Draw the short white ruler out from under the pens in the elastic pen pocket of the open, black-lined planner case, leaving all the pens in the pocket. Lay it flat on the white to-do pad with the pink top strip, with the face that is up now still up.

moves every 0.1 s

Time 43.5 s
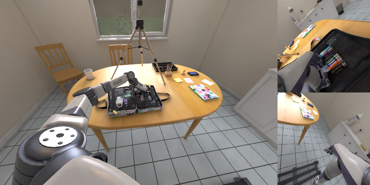C540 R641586252500600500560500580096t515488623i521606624m504606625r487607622l472604602e615553151 L506631398499600500400499499012t517473606i518436607m506456574r490460566l479461559e427581341 E536539

Lt500496499i500504499m500500497r500500497l501500497
Li500505499m500500497r500500497
Lm500500497r500500497l501499498
Lm500500497r500500497l500500498
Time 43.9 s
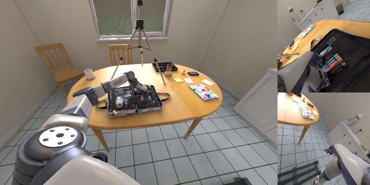C540 R641586252500600500560500580096t515488623i521606624m504606625r487607622l472604602e615553151 L505631398499600500400499499011t517472607i518435608m506456569r490460562l479460556e427581341 E536539

hold
Lm500500497r500499497l500500498
hold
hold
L500499500502500500500m500499498r500499499l500499499
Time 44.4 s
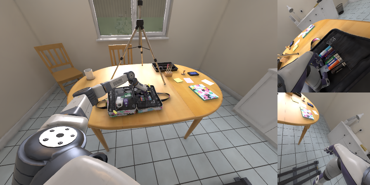C540 R641586252500600500560500580096t515488623i521606624m504606625r487607622l472604602e615553151 L505631398499600500400499499011t517472607i518435608m506456566r490459558l479460553e427581341 E536539

L500497499504500499500
L500493499506500499500
L499491499508500500500
L500489499509500500500
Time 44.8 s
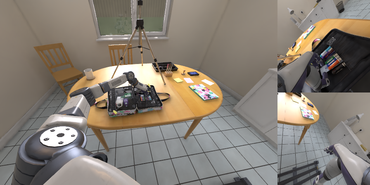C540 R641586252500600500560500580096t515488623i521606624m504606625r487607622l472604602e615553151 L505629397500600508400500499012t517472607i517436608m506455564r490458558l478459553e423580340 E536539

L500489498509500500500
L500489498508500500500
L500490498507500500500
L500491498506500500500
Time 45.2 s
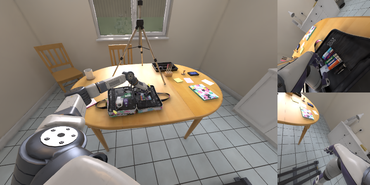C540 R641586252500600500560500580096t515488623i521606624m504606625r487607622l472604602e615553151 L505625397500598519400500499012t517472607i517436608m506455564r490458558l478459553e419578338 E536539

L500493498505500500500
L500496500504500500500
L500498502
L500498508
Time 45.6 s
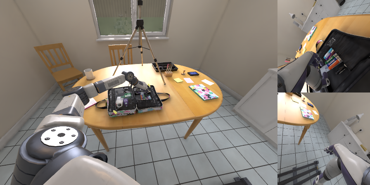C540 R641586252500600500560500580096t515488623i521606624m504606625r487607622l472604602e615553151 L505623397500597525400500499012t518472607i517436608m506455564r490458558l478459553e417577338 E536539

L500498514501500500500
L500498520502500500500
L500497524503500500500
L499496528503500500500
